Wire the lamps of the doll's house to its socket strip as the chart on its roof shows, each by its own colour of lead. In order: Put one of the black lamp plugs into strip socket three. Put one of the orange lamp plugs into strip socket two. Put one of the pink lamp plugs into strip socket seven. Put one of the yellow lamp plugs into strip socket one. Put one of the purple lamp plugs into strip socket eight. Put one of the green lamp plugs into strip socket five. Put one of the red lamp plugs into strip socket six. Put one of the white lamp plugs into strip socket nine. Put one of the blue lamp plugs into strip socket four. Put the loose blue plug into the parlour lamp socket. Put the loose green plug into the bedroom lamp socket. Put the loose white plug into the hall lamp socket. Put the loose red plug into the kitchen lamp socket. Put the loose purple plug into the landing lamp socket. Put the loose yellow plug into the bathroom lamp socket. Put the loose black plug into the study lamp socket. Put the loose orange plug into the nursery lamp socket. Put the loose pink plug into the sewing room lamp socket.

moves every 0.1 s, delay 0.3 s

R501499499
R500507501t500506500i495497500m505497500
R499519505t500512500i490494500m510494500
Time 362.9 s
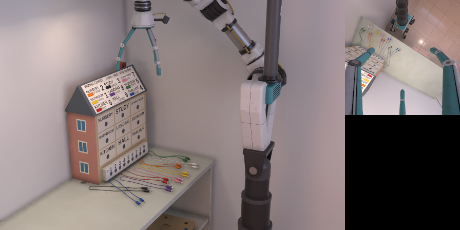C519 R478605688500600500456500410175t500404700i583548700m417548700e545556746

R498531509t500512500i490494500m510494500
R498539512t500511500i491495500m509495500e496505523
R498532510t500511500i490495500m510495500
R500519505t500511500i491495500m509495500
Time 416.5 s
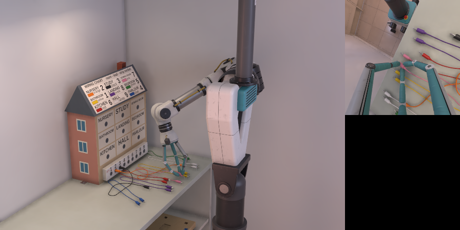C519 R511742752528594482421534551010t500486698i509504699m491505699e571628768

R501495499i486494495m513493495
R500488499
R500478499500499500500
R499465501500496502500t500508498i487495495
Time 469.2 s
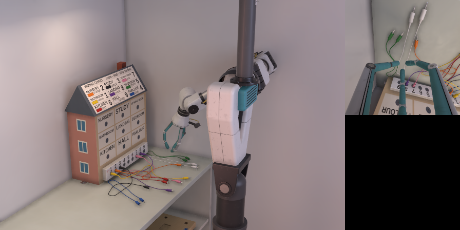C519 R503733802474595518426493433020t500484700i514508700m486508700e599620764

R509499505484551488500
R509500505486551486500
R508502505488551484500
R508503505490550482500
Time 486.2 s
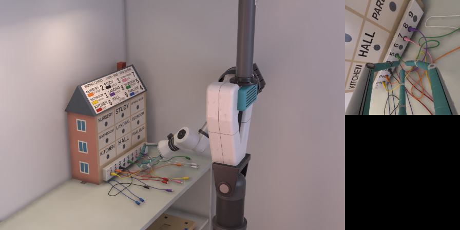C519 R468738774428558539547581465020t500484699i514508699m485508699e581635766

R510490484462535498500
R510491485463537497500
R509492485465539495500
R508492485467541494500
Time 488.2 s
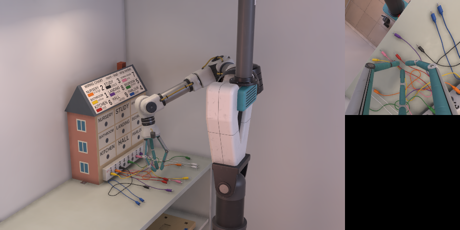C519 R487735749520597485410524536020t500484699i514508699m485508699e558626767

R506509498
hold
hold
hold
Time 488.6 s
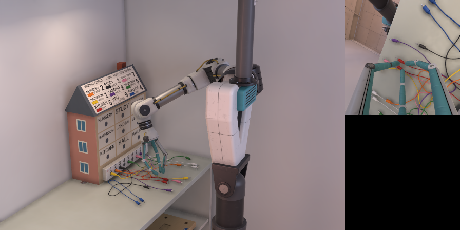C519 R489738748528594480423534554020t500484699i514508699m485508699e552628766

R500499499
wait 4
R505508497501500500500
R508516496
R510520495
R507517495
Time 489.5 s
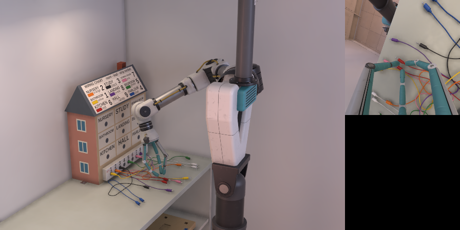C519 R490739748528594480423535554020t500484699i514508699m485508699e552629766

R504512497
R502507497
R503503497m500500501
R504502497m498501502
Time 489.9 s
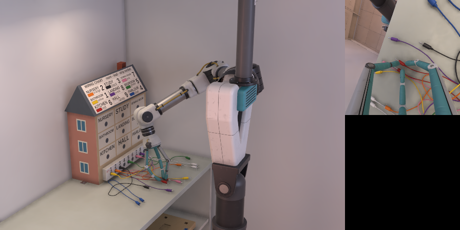C519 R493745747528594480423534554020t500484699i514508699m485508699e552632765

R505501497m497502502
R504500497
hold
Rt500501501
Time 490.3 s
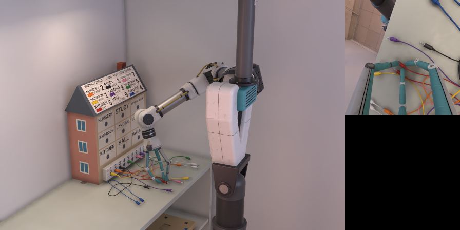C519 R493747746528594481423534554019t500483699i514508699m487507699e552632765

hold
hold
hold
R502500499500502501500t500501500i498499500m502498500
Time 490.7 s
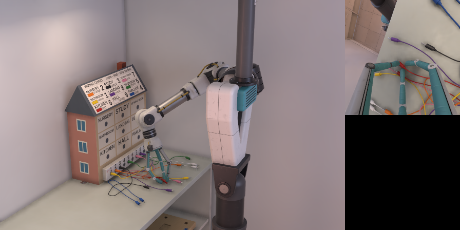C519 R494747746528594481423534554019t500484699i514508699m487508700e553632765

R502500499500504501500i496497500m505497500
R503500498
Ri496498500m505497500
Rt500502499i497499499m503498498
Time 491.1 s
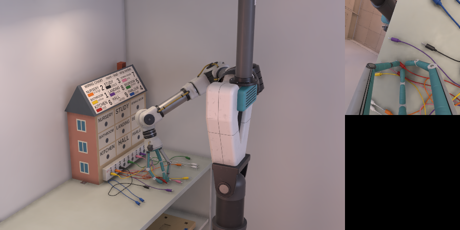C519 R494747746528594480423534555018t500485700i513508699m487508700e553632766

R502500497t500507498i492496497m508495496
R502499497t500507498i491495496m509495496
R502497498
R502494498t500507498i490495496m511494496
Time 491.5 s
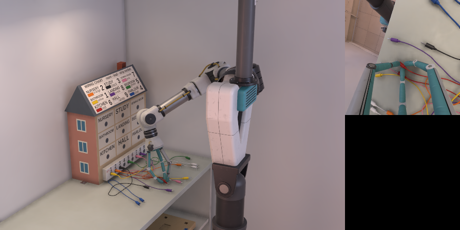C519 R494747746527594479425534557013t500486699i511506700m490505700e554632766

R502490498t500508497i489494495m512493495
R502485497t500509497i488493495m514493495e503491502
R502483497
R502487497t500509497i487493495m515493494
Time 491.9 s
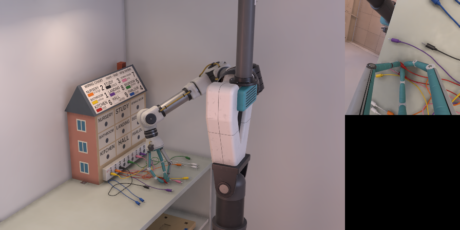C519 R495747746527594479425534557011t500487699i510505699m490505699e555632766

Rt500506498i485495494
hold
R500498499m515494494
hold
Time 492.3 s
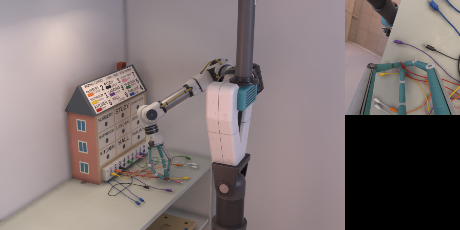C519 R495742745527594480425534557007t500490698i510504699m491504699e556629767

R500497499i486496495m515495494
R500490499
R500479499t500504499m514496495
R501465501500496502500
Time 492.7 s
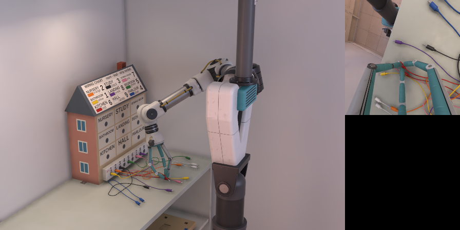C519 R495742745527594479425534557007t500491698i510504699m491504699e557629767

R501454503500491505500i487497496m514497495
R501451506500480510500
R500452509500470515500i486497495
R501460511501461517500t500503499
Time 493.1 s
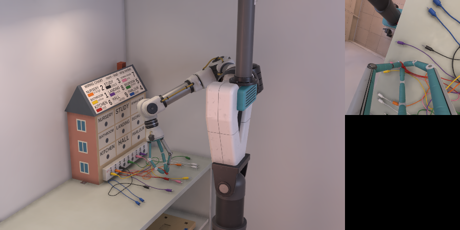C519 R495734746526595480423533555008t500490698i510505699m491504699e559627767

R500466512503456516500
R499474512505453514500e526489500
R497479512509452511500
R496485513513451507500t500502500
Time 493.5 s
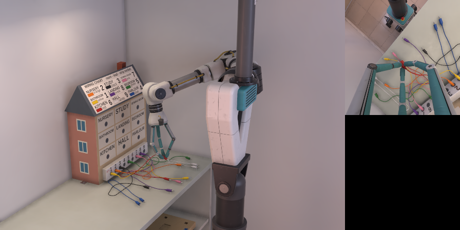C519 R494718750514598488404516522008t500491698i510505699m491505699e570621769

R496489513518450504500
R495494513523450502500m515496495
R495499512528451501500
R495504512531452502500
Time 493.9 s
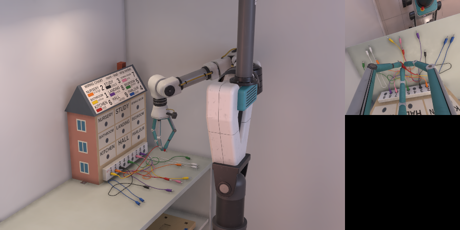C519 R493712756503600506407505465008t500490698i510505699m491505699e578618768

R496508513533452504500m515497494
R496512514533453506500
R496515514532454507500t500502499e535507494
R495518515529455507500i485497495
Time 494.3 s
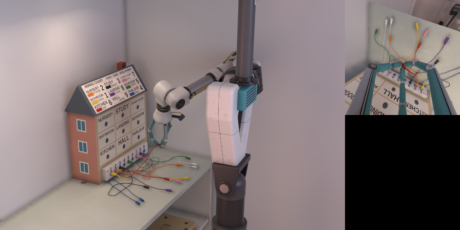C519 R490712764489592537442524422008t500491698i510505699m491505699e580620768

R494520516525456505500
R494523516522457502500t500501500i485498495
R493524516521459498500
R492526516521461494500
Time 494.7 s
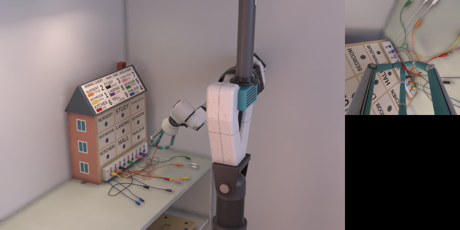C519 R485716771457573553487553416008t500491698i510506699m491505699e589624766

R490526516523464491500
R487530516526469490500
R483533516528474491500i486497495
R478535516522482495500
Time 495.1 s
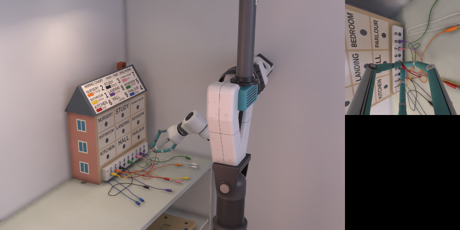C519 R481724776435562544527573437008t500490698i510506699m491505699e597624764

R476532516514490498500
R478524513506496499500
R482515510
R487506506
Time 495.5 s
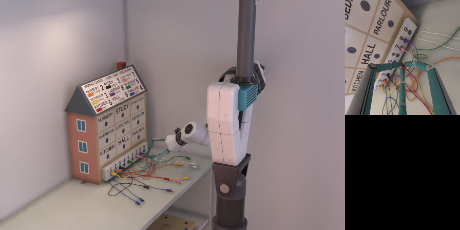C519 R474736782428556541548583472008t500490698i510506699m491505699e588629766

R492502503t500507497i488493495m513492495
hold
Rt500506498
hold
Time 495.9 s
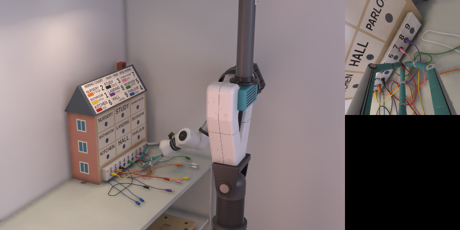C519 R468742786427555541550583476008t500490698i510506699m491505699e580634766

hold
hold
hold
hold
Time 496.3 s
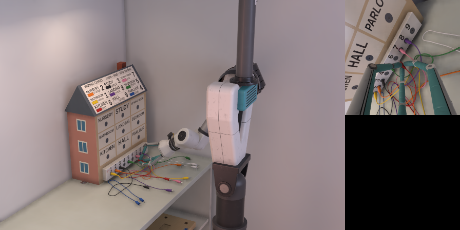C519 R467742787428555541550583476007t500491698i510505699m491504699e579635766

hold
hold
hold
R499497499498500497500t500510496i482491492m518491492
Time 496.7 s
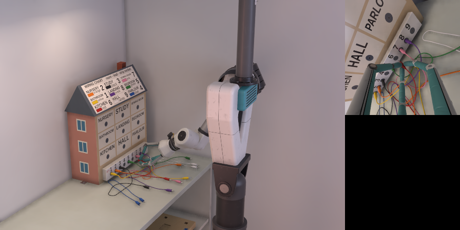C519 R467742787428555541550583476007t500491698i510505699m491504699e579635766

R497495499497500494500t500512496i480489491m521490491
R495494500495500492500i479489491
R495494500495499492500
R495495500i479490491
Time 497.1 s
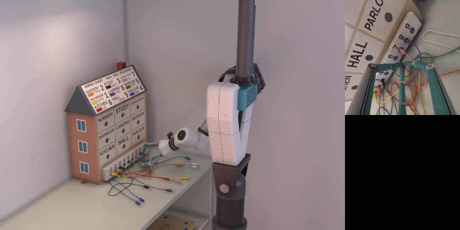C519 R467742787429557541551582475006t500492697i510504699m491503699e579634766

R495496501
R494498502
R492498503
R491498503
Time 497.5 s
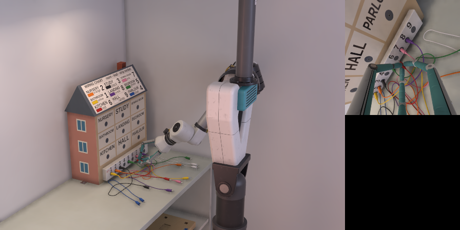C519 R466741787433565537558576471005t500493697i510504699m492503699e578631767

R491497503
R492497503
R493497502
R494497502m522489490
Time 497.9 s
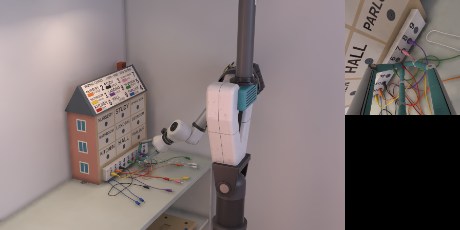C519 R463741788433565537558576471005t500493697i510504699m492503699e576631767

R494497502
R497498500
R500498499
R500499498
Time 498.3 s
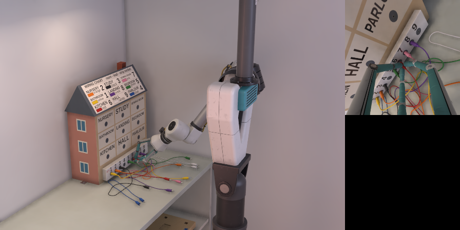C519 R461741790433565537558576471005t500494697i509505699m491504699e575631767

hold
hold
hold
R501499498501500502500t500505498i489495496m511495495
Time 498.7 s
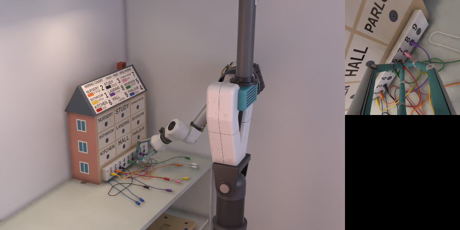C519 R461741790433565537558576471005t500494697i510505699m491504699e574631767

R503500497503500504500t500501500i500500501m500500501
R506502496505500508500t500499500i501500500m499500500
R508504495505500510500t500498500i501500500m499501500
R508503495504500508500t500498500i501501499m499501499
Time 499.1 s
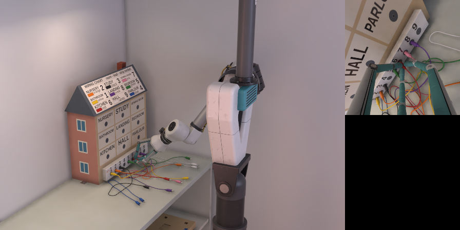C519 R461741790433564537557577472006t500493697i510505699m491504699e575632767

Rt500498500i501502500m498502500
Ri501501500
Rt500500499
hold
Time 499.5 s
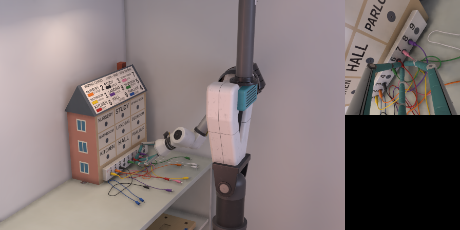C519 R463742789427555541549584476011t500489698i512506699m489505699e577636766

Rt500498502i498499500m503500500
R501499498t500499502i496498500m505499500
R501500498t500500502m505498500
Rt500503501i496498500m504497500
R500499498t500499500i496498500m504497500
R499498498i496498500m501500500
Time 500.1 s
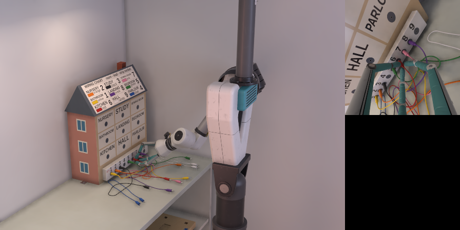C519 R463742789427554541549584476011t500487699i511506699m490506700e577636766

R498497499t500506498i495498498m506497497
R497496500t500514496i489494495m513493494
R496496501t500516494i483490491m518489491
Rt500515495i482489491m519488491
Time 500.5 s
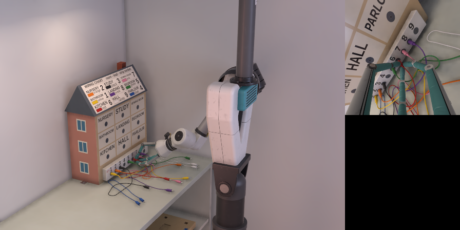C519 R463742789427554541549584476007t500486700i508504700m493504700e577637766

Rt500515494i480488490m521487490
hold
hold
R497496500t500514495
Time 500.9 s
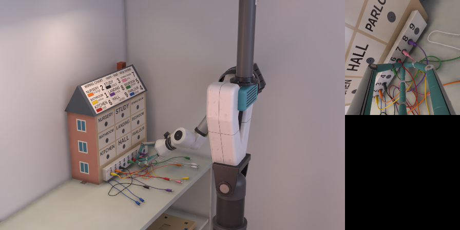C519 R463742789427555541549584476004t500492698i507505699m494505699e577636766

R497495501
R495495502
R494495503
R492495503
R491495503
